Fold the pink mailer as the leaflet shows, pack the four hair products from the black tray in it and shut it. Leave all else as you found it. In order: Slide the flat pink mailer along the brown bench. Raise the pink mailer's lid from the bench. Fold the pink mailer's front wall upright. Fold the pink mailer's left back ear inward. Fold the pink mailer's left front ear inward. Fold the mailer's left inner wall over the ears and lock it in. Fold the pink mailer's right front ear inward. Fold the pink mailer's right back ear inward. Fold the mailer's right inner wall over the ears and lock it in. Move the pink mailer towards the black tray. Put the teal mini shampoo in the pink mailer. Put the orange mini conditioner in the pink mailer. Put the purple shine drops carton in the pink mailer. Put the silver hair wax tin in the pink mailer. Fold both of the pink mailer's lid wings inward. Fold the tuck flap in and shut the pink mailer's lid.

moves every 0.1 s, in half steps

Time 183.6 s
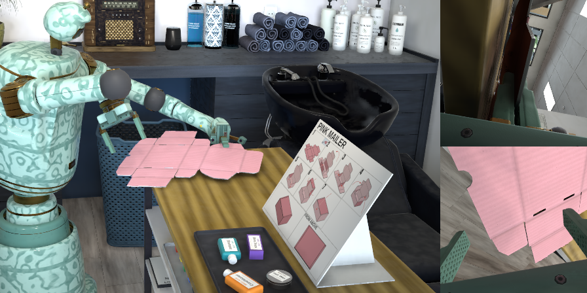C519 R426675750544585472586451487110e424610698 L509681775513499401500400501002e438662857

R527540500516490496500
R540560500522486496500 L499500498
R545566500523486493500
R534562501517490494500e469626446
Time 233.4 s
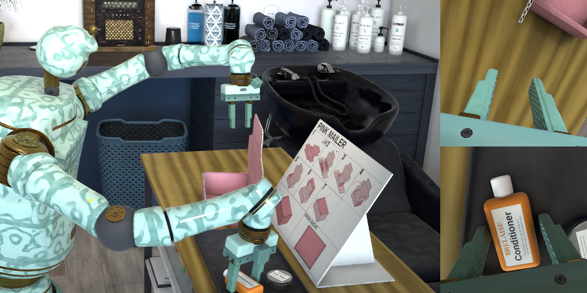C519 R515686554489599513579500561055e450645535 L517643713505599487405500467038e447601746

hold
R500500500500500500497
hold
R498498501500500500497
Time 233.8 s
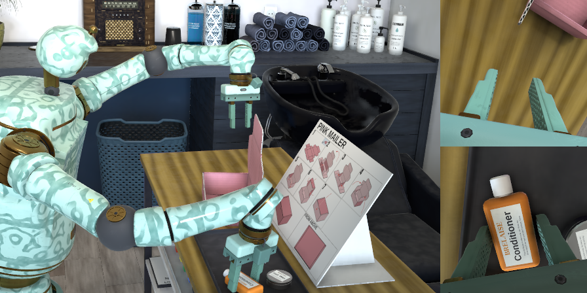C519 R515686554489599513579501561052e450645536 L517643713505599487405500467038e447601746

R497498499
R499498498500500500497
hold
R498500501500500500497
hold
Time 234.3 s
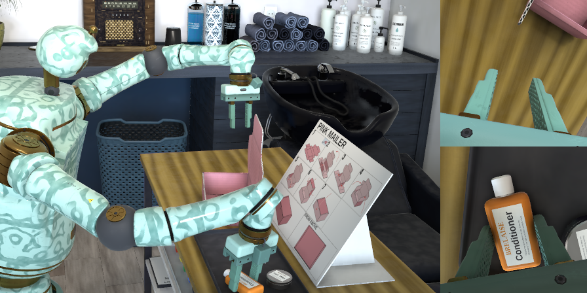C519 R515686554489598513579501561046e450645536 L517643713505599487405500467038e447601746

hold
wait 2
R497452513500500500497
R495410529500502500500
R490420561499514498500
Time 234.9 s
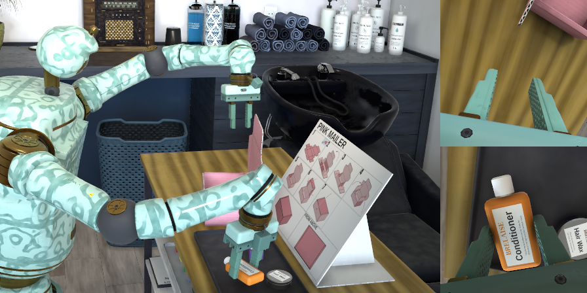C519 R514676557489598513579501561046e451639535 L517643713505599487405500467038e448601746

R487456587499530498500
R486478589500542500500
R487484582503550501500
R487486578502552499500
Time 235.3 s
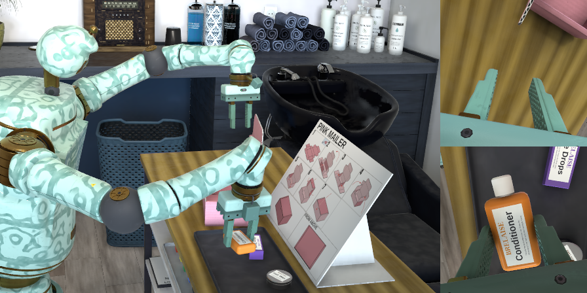C519 R511670576494599515594500535046e452635536 L517643713505599487405500467038e448601746

R488486580502552499500
R488486580502552499500
R488484580500552500500
R487484578500552500500
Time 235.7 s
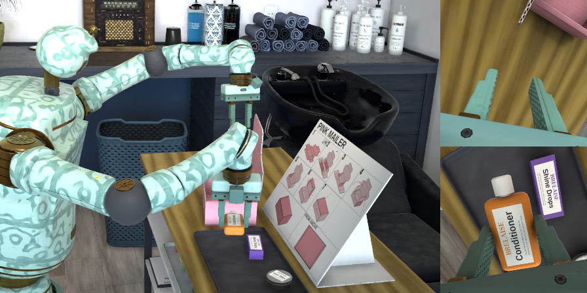C519 R509667593501599516600500496046e455631539 L517643713505599487405500467038e448601746

R487484578502552499500
R487484578502552499500e519484533
R487486578502552499500
R490490579502552499500
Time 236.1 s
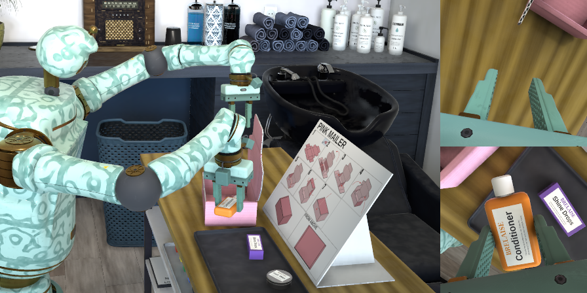C519 R506664611507599515590500457046e459627547 L517643713505599487405500467038e448601746

R490492579500552500500
R494496577499552498500
R496500578501552497500
R497504580502552499500
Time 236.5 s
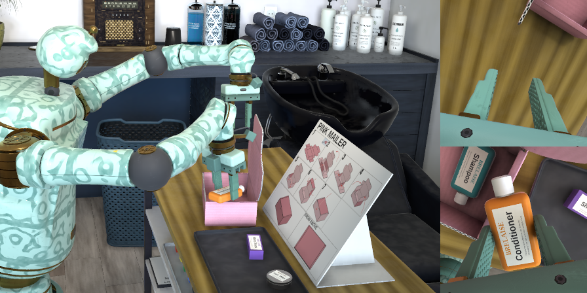C519 R505663628513599511566499425046e464620560 L517643713505599487405500467038e448601746

R497504580502552499500
R497502580502552499500
R497502580502552499500
R498502581501552497500
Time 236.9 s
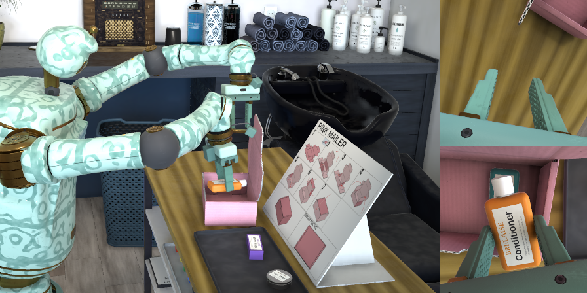C519 R505665646516599505531500405046e466615578 L517643713505599487405500467038e448601746

R498504586499550498500
R496504600502534499500
R494504606502514499500
R495502567
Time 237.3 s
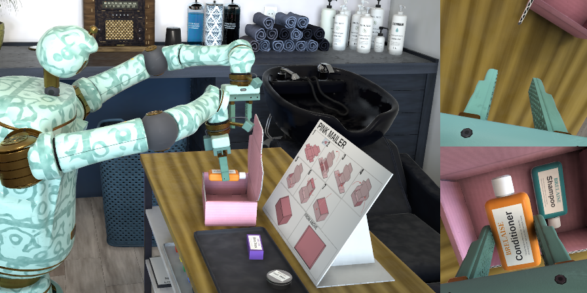C519 R504666667517599500506499400046e463614602 L517643713505599487405500467038e448601746

R497500521
R500498500502500499500
L499498498
R500504500
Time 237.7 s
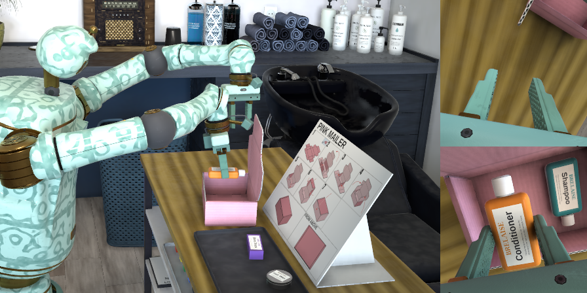C519 R504666670517599501505500400046e462614605 L517643713505599487405500467038e448601746

R504532500
R509562500
R505576502
R501574502501500497500
